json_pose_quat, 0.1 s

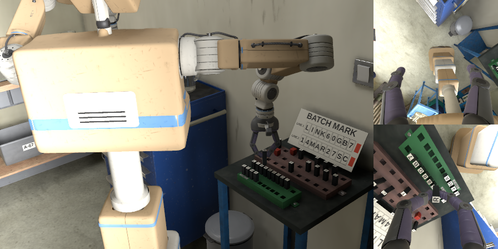R 189 -447 127, 0 0 -100, -5 100 0, 8, tips 0 -12 145, 0 12 146. L 397 98 388, 0 0 -100, 0 -100 0, 126, tips 0 75 146, 0 -74 147. Base. Camera -1059 -342 859, 89 11 -44, 9 -99 -8
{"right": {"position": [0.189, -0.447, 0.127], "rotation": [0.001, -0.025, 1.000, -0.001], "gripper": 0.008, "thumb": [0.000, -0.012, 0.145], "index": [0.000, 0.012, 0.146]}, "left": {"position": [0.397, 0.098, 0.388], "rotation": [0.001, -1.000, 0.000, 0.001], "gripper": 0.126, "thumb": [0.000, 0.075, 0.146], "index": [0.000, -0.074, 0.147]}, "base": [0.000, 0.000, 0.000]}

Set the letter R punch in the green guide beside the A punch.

{"right": {"position": [0.168, -0.436, 0.127], "rotation": [0.000, -0.177, 0.984, 0.001], "gripper": 0.000, "thumb": [0.000, 0.008, 0.135], "index": [0.000, -0.018, 0.130]}, "left": {"rotation": [0.001, -1.000, 0.000, 0.002]}}
